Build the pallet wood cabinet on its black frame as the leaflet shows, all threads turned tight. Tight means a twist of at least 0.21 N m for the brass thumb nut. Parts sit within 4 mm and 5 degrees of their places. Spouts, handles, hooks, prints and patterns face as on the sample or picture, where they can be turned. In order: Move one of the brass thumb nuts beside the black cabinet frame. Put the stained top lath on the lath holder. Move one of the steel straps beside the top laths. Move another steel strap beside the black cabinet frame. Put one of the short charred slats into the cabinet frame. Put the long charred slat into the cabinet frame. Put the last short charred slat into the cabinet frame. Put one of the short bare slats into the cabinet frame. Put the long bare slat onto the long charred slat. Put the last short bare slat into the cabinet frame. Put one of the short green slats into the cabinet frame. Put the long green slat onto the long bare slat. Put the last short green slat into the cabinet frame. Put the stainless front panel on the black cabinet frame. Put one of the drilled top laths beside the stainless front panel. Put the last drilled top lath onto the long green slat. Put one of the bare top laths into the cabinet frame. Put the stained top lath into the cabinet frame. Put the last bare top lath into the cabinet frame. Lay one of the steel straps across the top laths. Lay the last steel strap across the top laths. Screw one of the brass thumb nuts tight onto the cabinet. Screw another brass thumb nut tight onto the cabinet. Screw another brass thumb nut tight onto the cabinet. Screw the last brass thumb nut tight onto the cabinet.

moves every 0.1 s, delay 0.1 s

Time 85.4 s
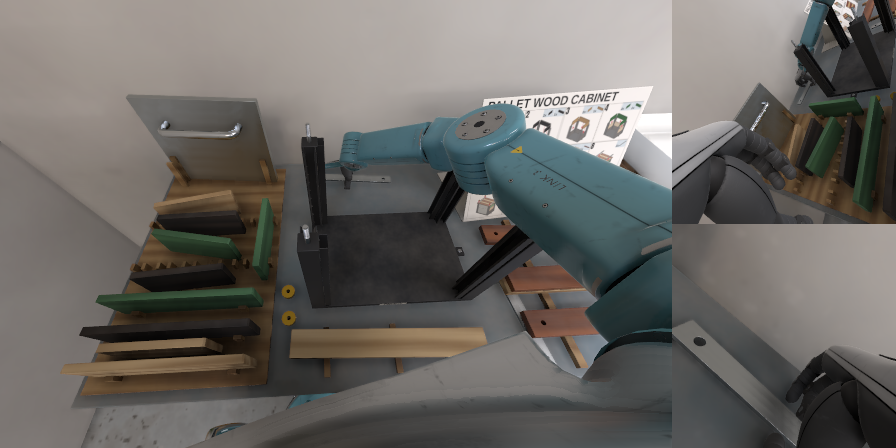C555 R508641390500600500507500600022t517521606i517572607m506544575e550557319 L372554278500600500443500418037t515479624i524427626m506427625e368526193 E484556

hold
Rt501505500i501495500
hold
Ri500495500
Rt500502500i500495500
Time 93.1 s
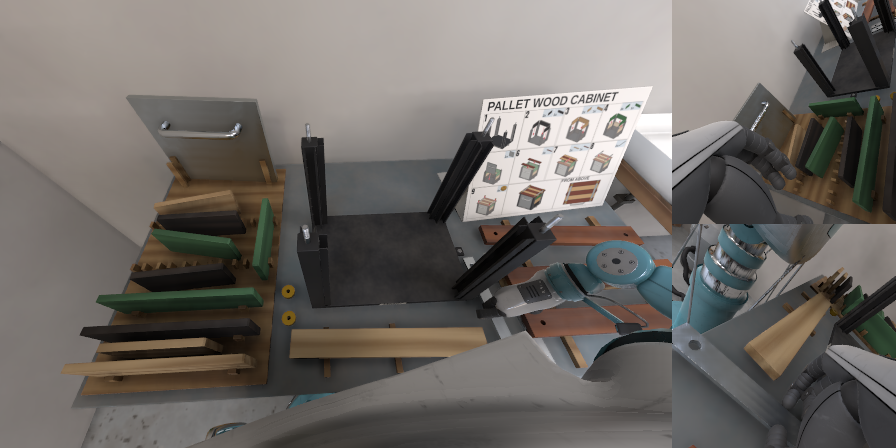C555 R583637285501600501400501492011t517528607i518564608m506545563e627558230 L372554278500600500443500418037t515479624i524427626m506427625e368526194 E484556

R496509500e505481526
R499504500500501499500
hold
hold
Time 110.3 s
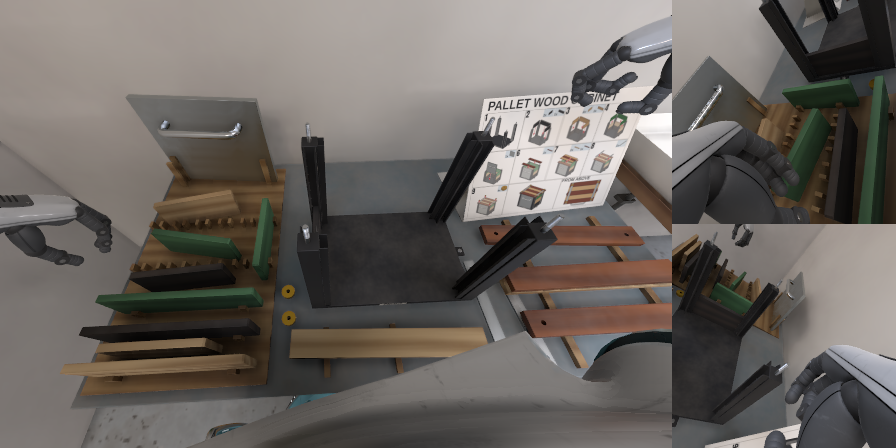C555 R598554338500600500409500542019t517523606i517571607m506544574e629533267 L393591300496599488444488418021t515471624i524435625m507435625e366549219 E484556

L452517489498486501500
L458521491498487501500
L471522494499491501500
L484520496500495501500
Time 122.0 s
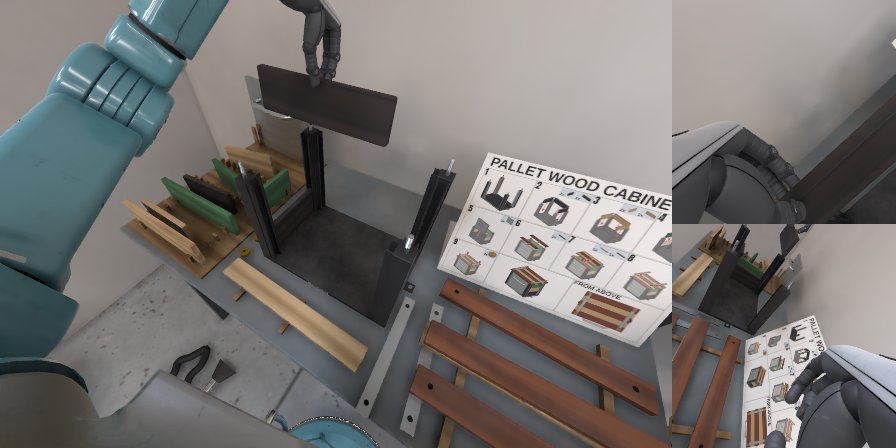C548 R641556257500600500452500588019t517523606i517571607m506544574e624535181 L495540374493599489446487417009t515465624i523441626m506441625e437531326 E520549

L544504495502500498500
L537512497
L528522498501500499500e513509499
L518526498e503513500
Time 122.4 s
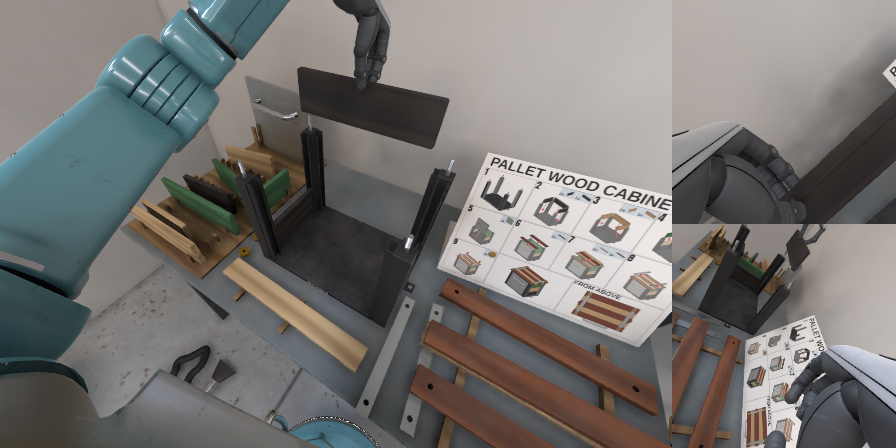C548 R641556257500600500452500588019t517523606i517571607m506544574e624535181 L514542372495599491446490417009t515465624i523441626m506441625e451531325 E520549

L508525499
L502518500
L500509500
hold
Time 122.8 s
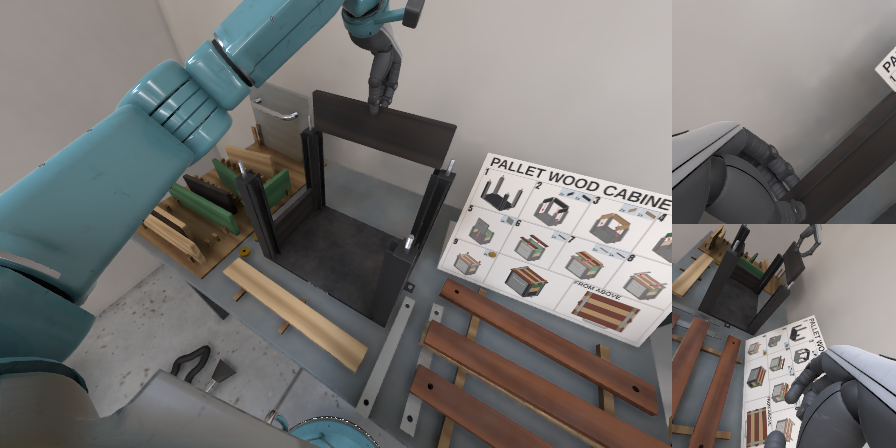C548 R641556257500600500452500588019t517523606i517571607m506544574e624535181 L519553371495600492446490417009t515465624i523441626m506441625e451536326 E520549

hold
hold
L499499500501500500500
L499500500502500499500
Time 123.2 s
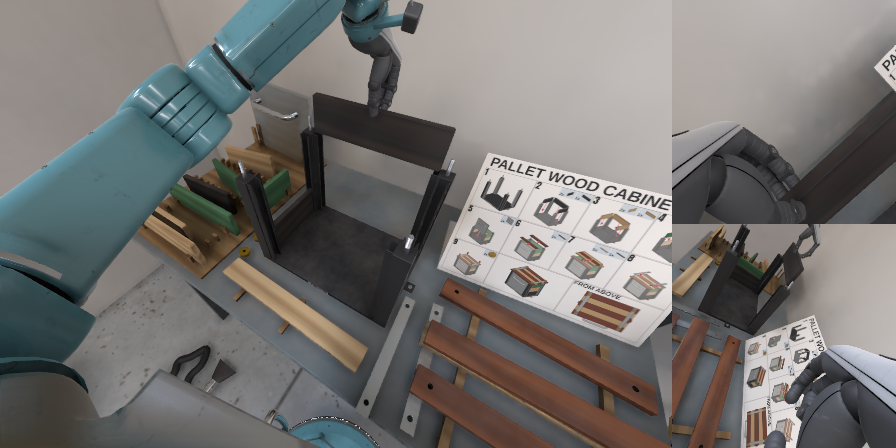C548 R641556257500600500452500588019t517523606i517571607m506544574e624535181 L519553371495600492446491417009t515465624i523441626m506441625e451537326 E520549

L499501500
L499503500
L500505500
L500505500t500482493m500511494
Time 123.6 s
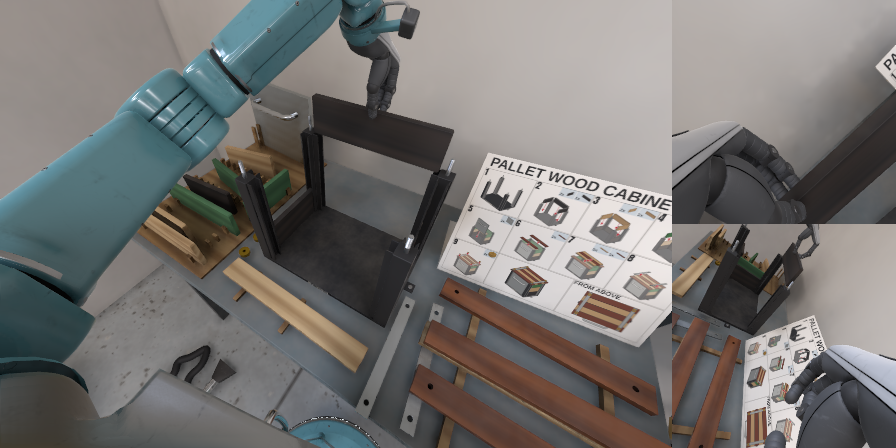C548 R641556257500600500452500588019t517523606i517571607m506544574e624535181 L519554371496600494446492416009t515465624i523441626m506441625e450538326 E520549

L500505500
L500504500
hold
hold
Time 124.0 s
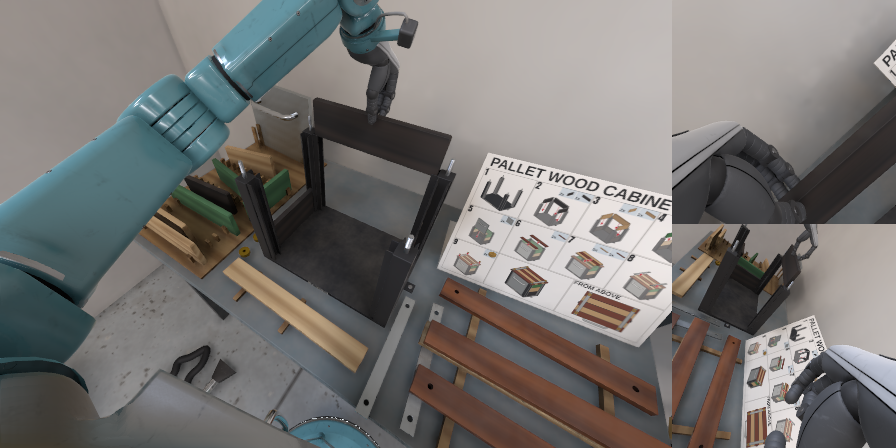C548 R641556257500600500452500588019t517523606i517571607m506544574e624535181 L519556371496600494446492416009t514465624i523442625m506442625e449539326 E520549

hold
L500509500
L500521500
L500534500
L500543500
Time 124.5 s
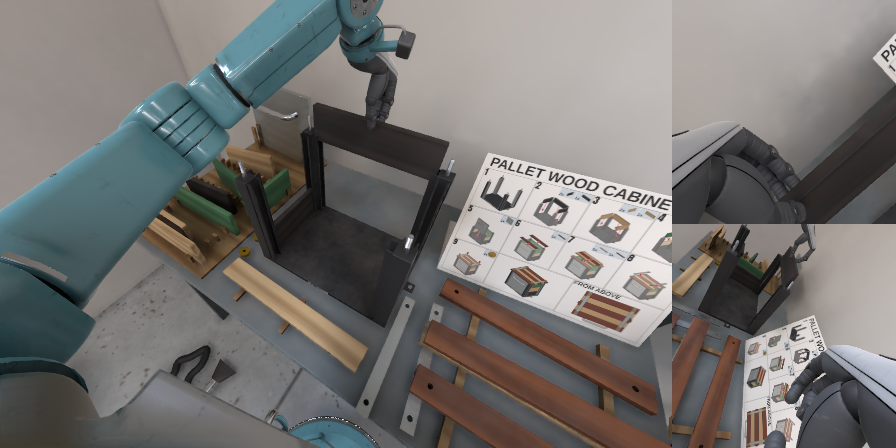C548 R641556257500600500452500588019t517523606i517571607m506544574e624535181 L519561371496600494446492416009t514465624i523442625m506442625e448542326 E520549

L500548500
L499548500
L500548499e491523496
L500548499
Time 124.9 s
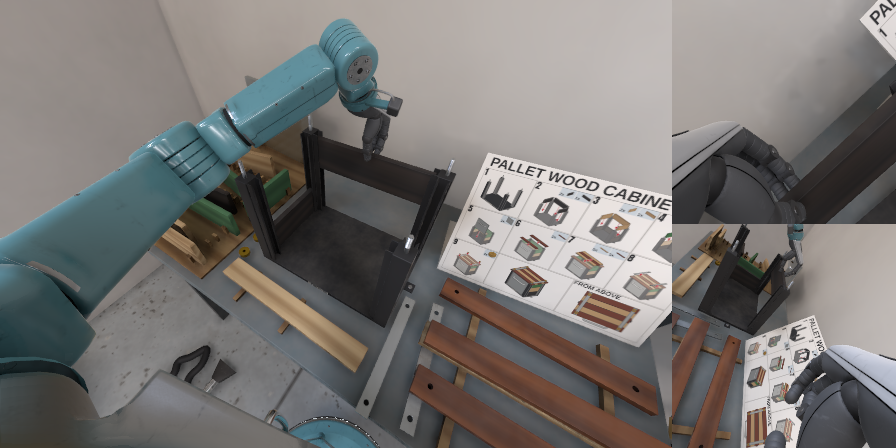C548 R641556257500600500452500588019t517523606i517571607m506544574e624535181 L519581372496600493446492416009t514466624i523442625m506442625e445554325 E520549

L500548500
L500547500
L500545500
L500542500
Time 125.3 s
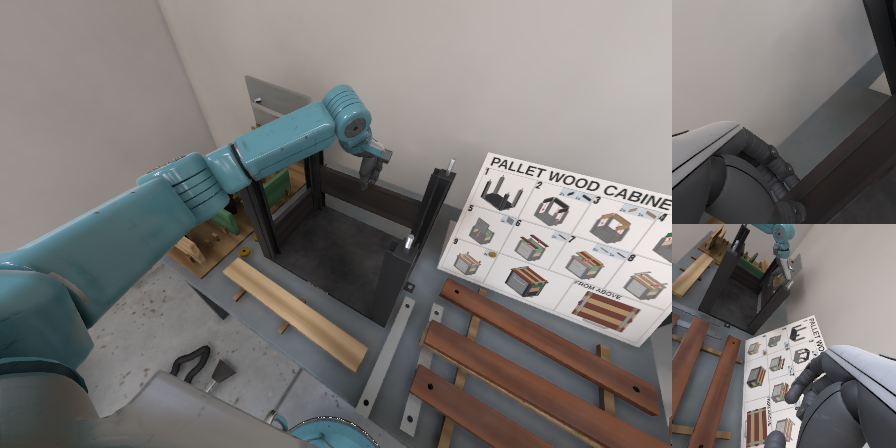C548 R641556257500600500452500588019t517523606i517571607m506544574e624535181 L519601371496600493446492416009t514466624i523442625m506442625e443563322 E520549

L500532500
L500521500
L500513500
L499511500
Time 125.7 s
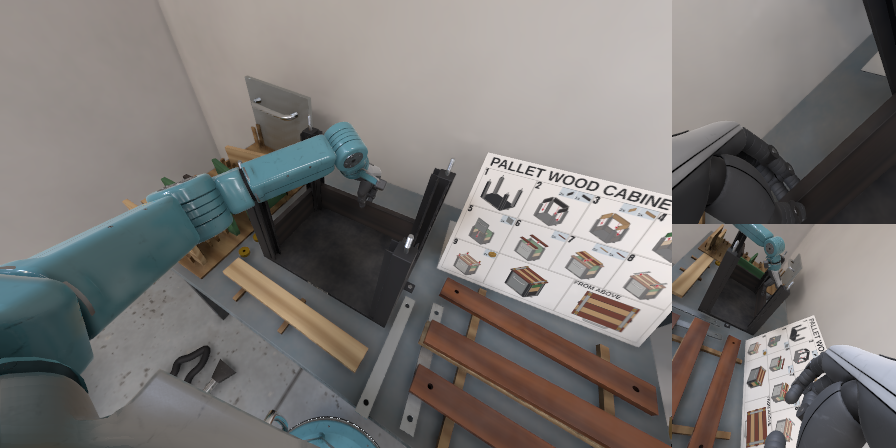C548 R641556257500600500452500588019t517523606i517571607m506544574e624535182 L519615372496600494446493416009t514466624i523442625m506442625e443570320 E520549

L499508501
hold
L499504501
hold
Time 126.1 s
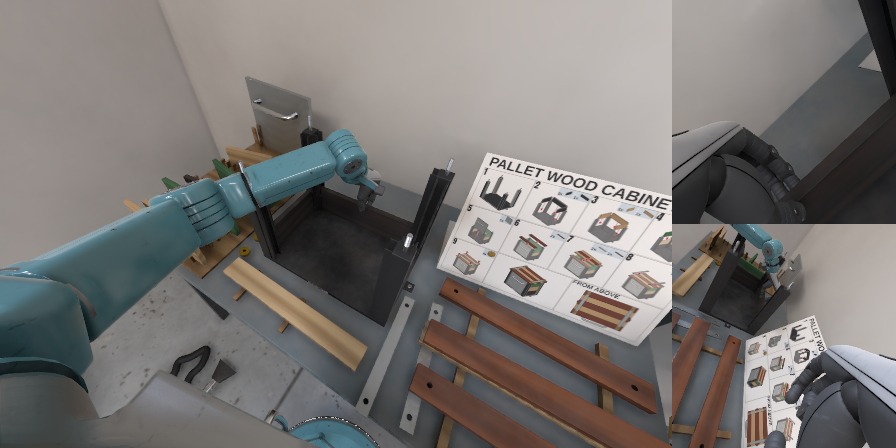C548 R641556257500600501452499588019t517523606i517571607m506544574e623536182 L519618372496600494445493416009t514466624i523442625m506442625e443571320 E520549

Le498497501
L499503501e497491504
Le495485506
R499500503 L500502502
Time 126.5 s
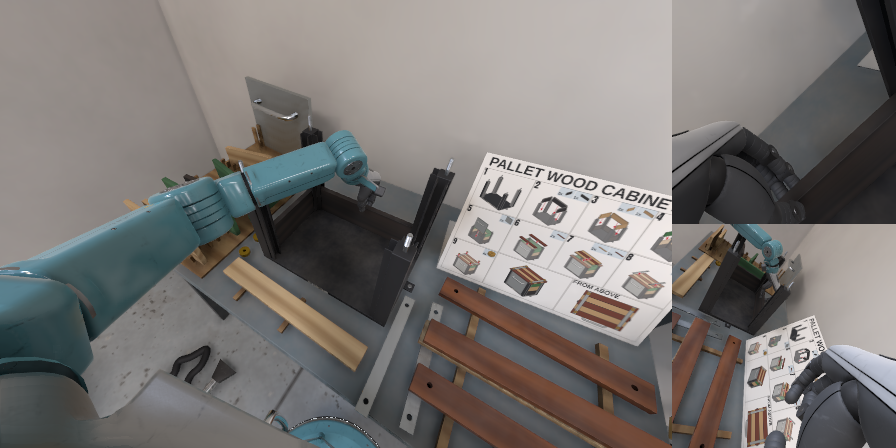C548 R641556257500600501452499588019t517523606i517571607m506544574e623536182 L519618372496600494445493416009t514465624i523441626m506441625e443570320 E520549

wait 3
Lt502482494i499511496
L500503502t501489497i499507498m500507498
L500504501t500498500i500501500m500501500
L502504500t500501500i499499500m500499500
L503505499i500498500m500498500
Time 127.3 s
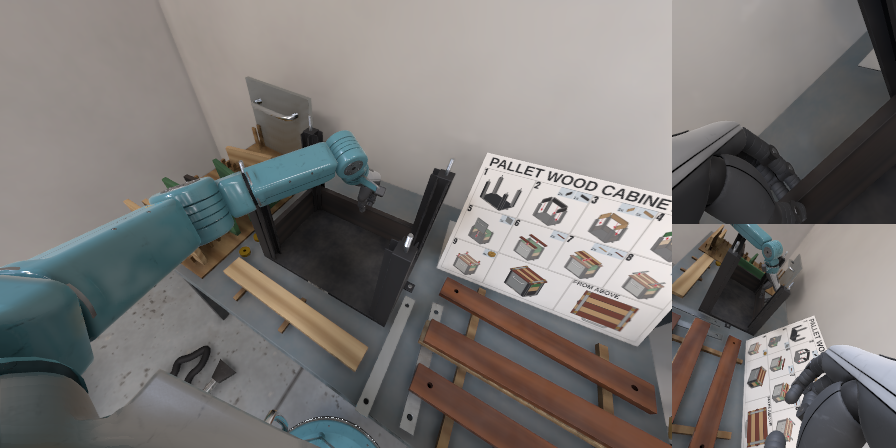C548 R641556257500600501452499588019t517523606i517571607m506544574e624536182 L519618372496600494446493416010t514466624i523441626m507441626e443570321 E520549

L505504498t500501499i500498499m500498499
R501501503 L507501498t500502500i500497500m500498500
L508496497t500504500i500496500m500496500
L509489495
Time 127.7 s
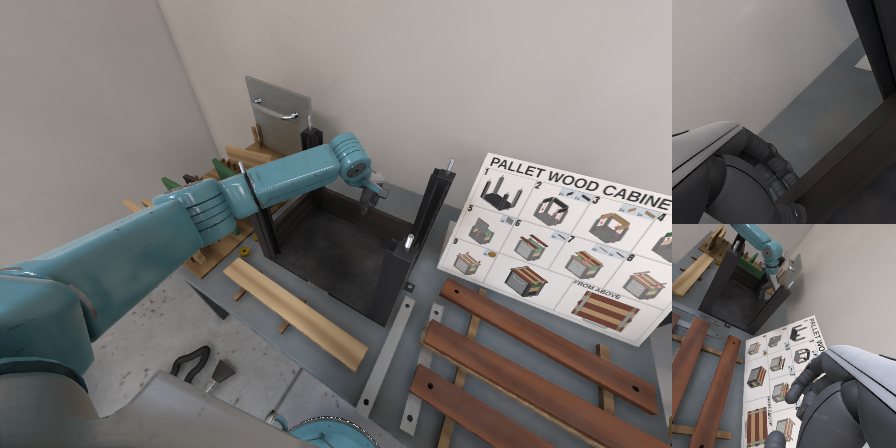C548 R641556257500600500452500588019t517523606i517571607m506544574e624535181 L521619370496600494445492417015t514468624i523438625m506439625e445571319 E520549

L510483493m500498500
L508480495i500499500
L505482497t501500500
L502490499
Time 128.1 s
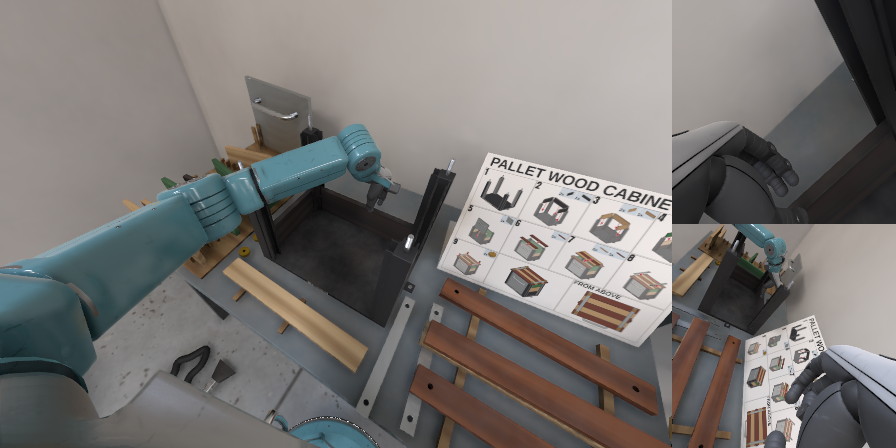C548 R641556257500600500452500588019t517523606i517571607m506544574e624535181 L525612368496600494446492416021t514471624i523435626m506435625e447568320 E520549

Lm500499500
Lt501501500
hold
L500497500t500502500i500498500m500498500
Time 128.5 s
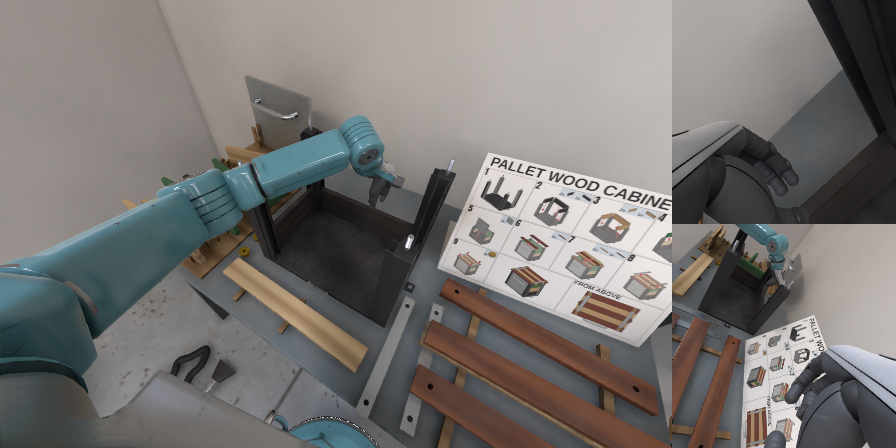C548 R641556257500600500452500588019t517523606i517571607m506544574e624535181 L525610368496600494446492416022t515471624i523435626m507435625e447567320 E520549

L500488500
L496480500m500499500
L487475500501500501500
L475473499502500502500
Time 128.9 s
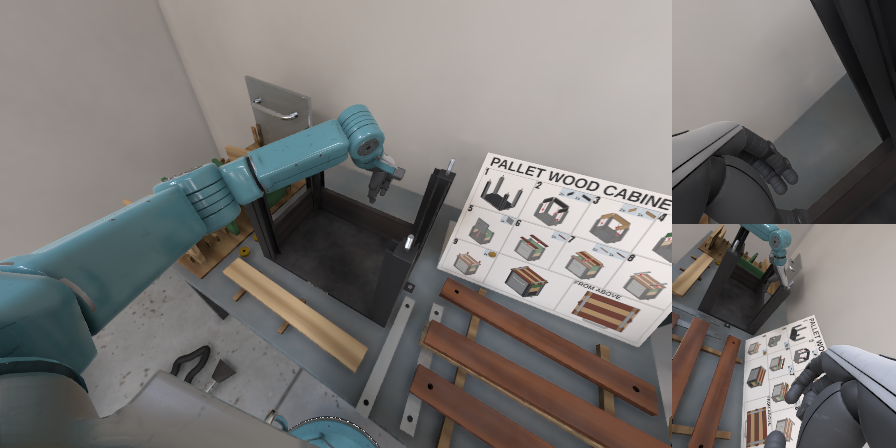C548 R641556257500600500452500588019t517523606i517571607m506544574e624535181 L524604368496600494446492416025t515473624i523433626m507433625e447566321 E520549

L462473499502500502500
L453477499502500503500e458489501
L449481499503500504500
L447485498503500504500
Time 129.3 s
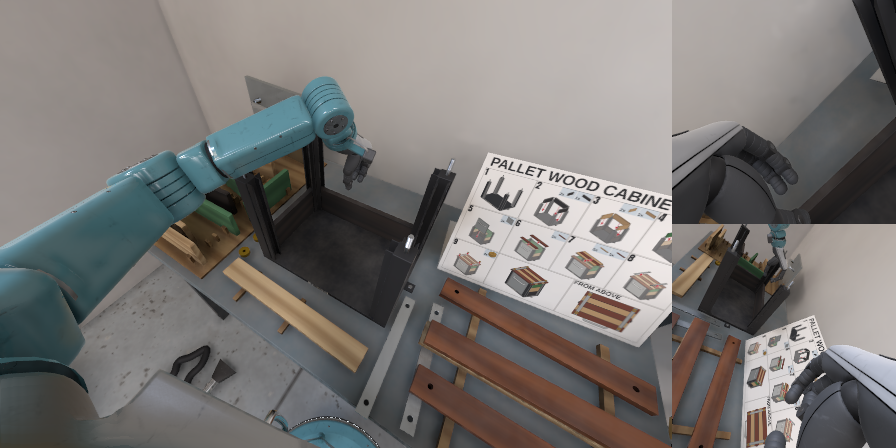C548 R641556257500600500452500588019t517523606i517571607m506544574e624535181 L507593368492600498446494416025t515473624i523433626m507433625e433562323 E520549

L446488498504500505500
L446492500504500505500
L446494504504500505500
L446495507503500505500
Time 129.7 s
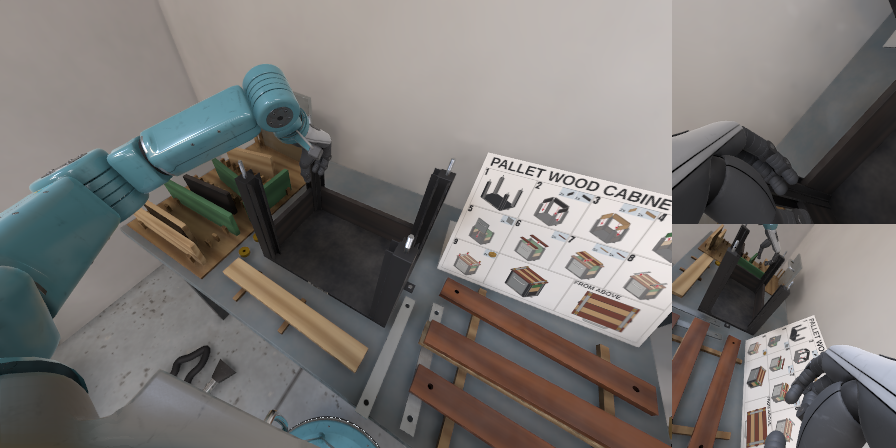C548 R641556257500600500452500588019t517523606i517571607m506544574e624535181 L483588368486599505446496416025t515473624i523433626m507433625e414559319 E520549

L446496510503500504500
L447497513503500503500e465487481
L447498514502500503500
L447499515502499503500
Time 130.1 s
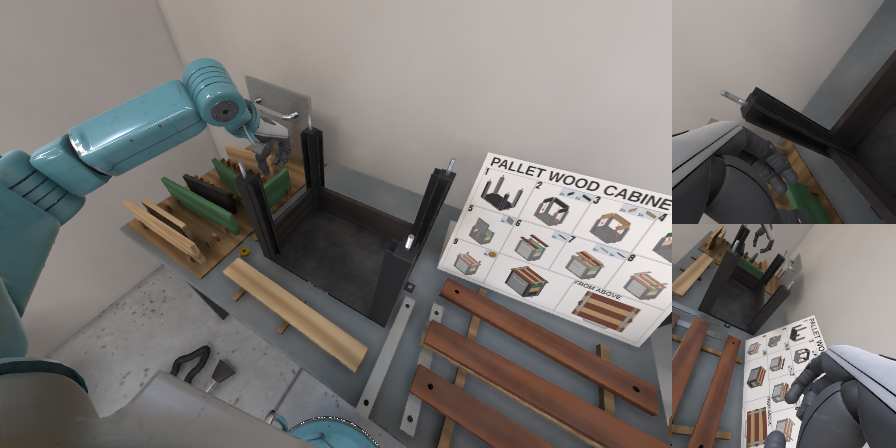C548 R641556257500600500452500588019t517523606i517571607m506544574e624535181 L460586373480598509446497416025t515473624i523433626m507433625e398554311 E520549

L448502517502499503500
L448507518503499503500
L449512518503499503500
L451516519502499503500
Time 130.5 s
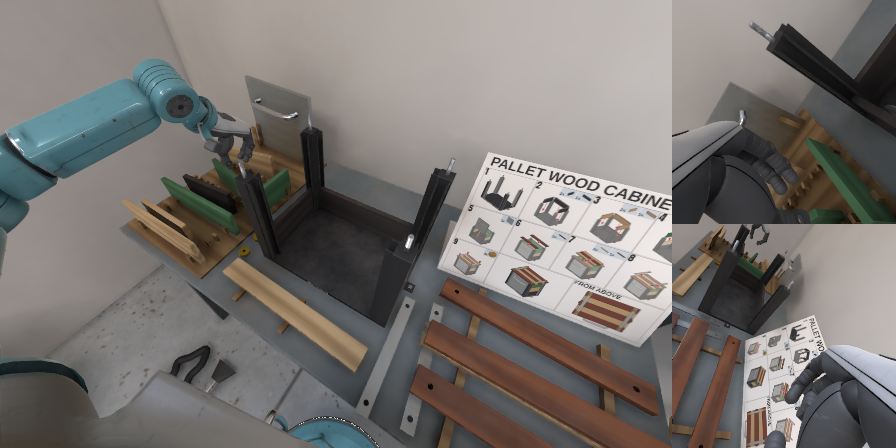C548 R641556257500600500452500588019t517523606i517571607m506544574e624535181 L437588381476596513447498415025t515473624i523433626m507433625e387551303 E520549

L454521520502499502500
L456526521502499502500
L458529521502498502500
L461531520502498502500
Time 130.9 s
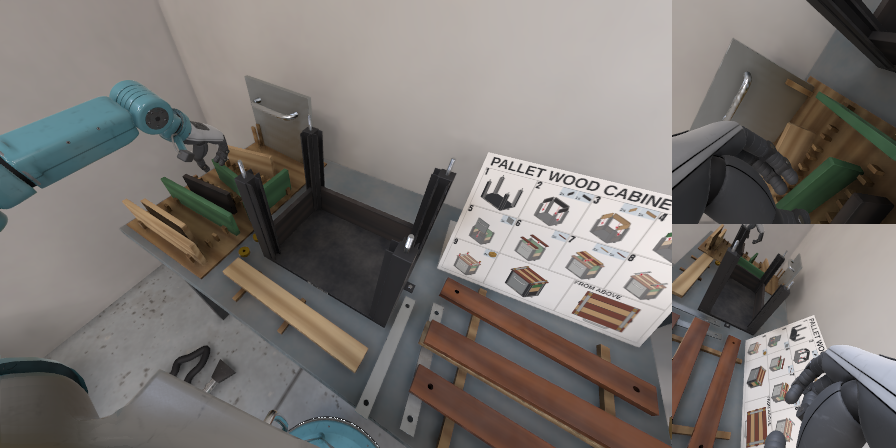C548 R641556257500600500452500588019t517523606i517571607m506544574e624535181 L417598390473595515449499414025t515473624i523433626m507433625e383551299 E520549

L465533518502498502500
L472531514502499502500
L484526509
L493519504
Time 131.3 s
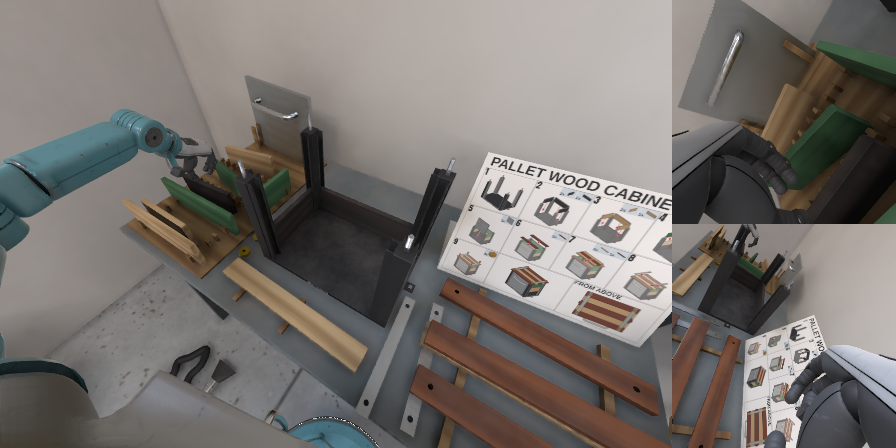C548 R641556257500600500452500588019t517523606i517571607m506544574e624535181 L403611397471594516451500413025t515473624i523433626m507433625e386555300 E520549

L498509501
L499503500
hold
hold
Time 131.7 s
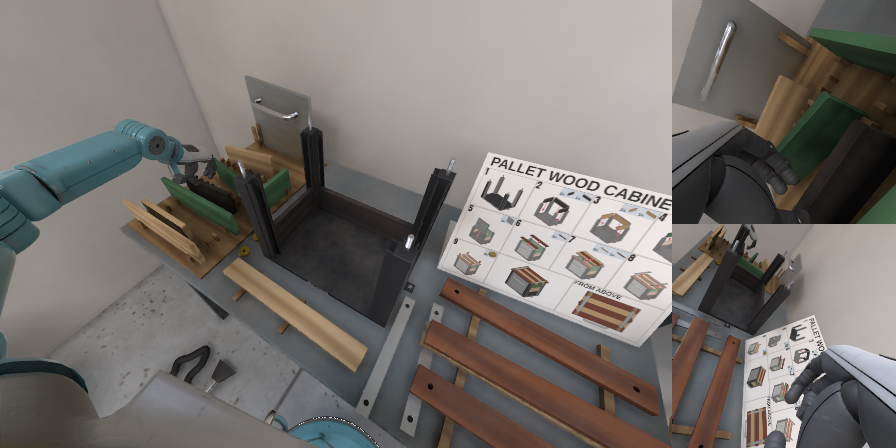C548 R641556257500600500452500588019t517523606i517571607m506544574e624535181 L402615398470594517451500413025t515473624i523433626m507433625e387557301 E520549

L501500500
hold
L501501499
L501505498500499501500
L501509497e499498499
L501511498
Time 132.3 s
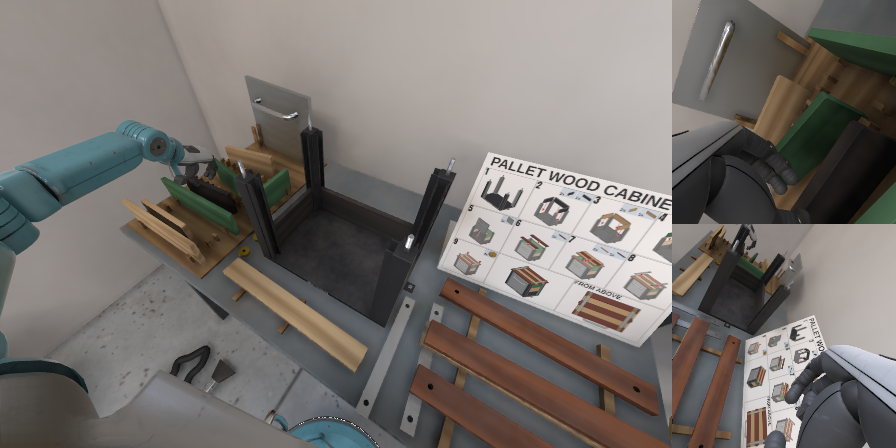C548 R641556257500600500452500588019t517523606i517571607m506544574e624535181 L402616397470594516451499413025t515473624i523433626m507433625e387557301 E520549

L500510499
L500510499
L500507500
hold
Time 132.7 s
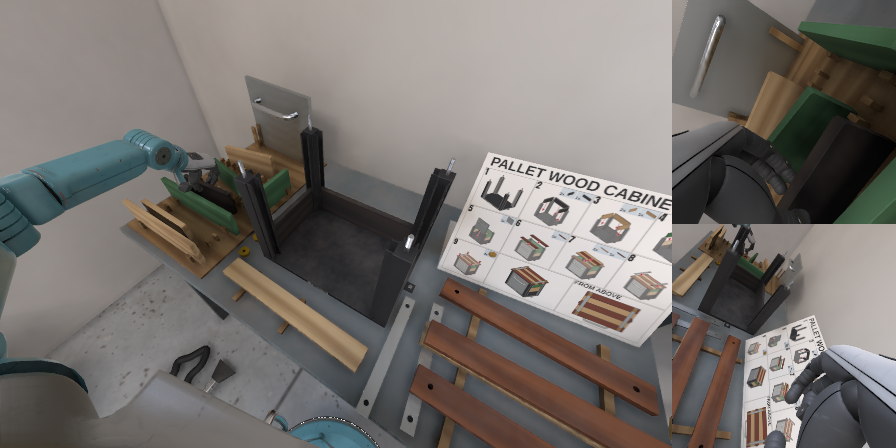C548 R641556257500600500452500588019t517523606i517571607m506544574e624535181 L403620397469594516451499413025t515473624i523433626m507433625e387558301 E520549

hold
hold
Lt500496500i500505500m500505500
Li500506500
Lt500496500i500506500m500505500
